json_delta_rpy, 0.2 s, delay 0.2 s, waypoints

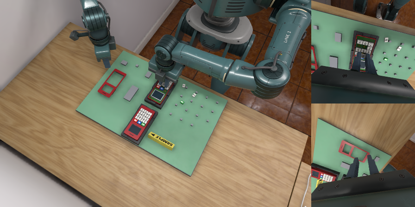R 418 -277 114, 0 0 -100, -77 -64 0, 26. L 366 -57 64, 0 0 -100, 1 100 0, 14. Base. Camera 791 139 838, -39 -21 -90, -49 87 1

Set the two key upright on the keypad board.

{"right": {"position": {"x": 0.0, "y": 0.2, "z": -0.1}}, "left": {"position": {"x": 1.9, "y": -0.5, "z": -3.5}, "rotation": {"roll": -0.2, "pitch": -0.2, "yaw": 0.2}, "grip": 0.10}, "base": {"forward": -0.5, "left": -0.1, "turn_left": 0.0}}
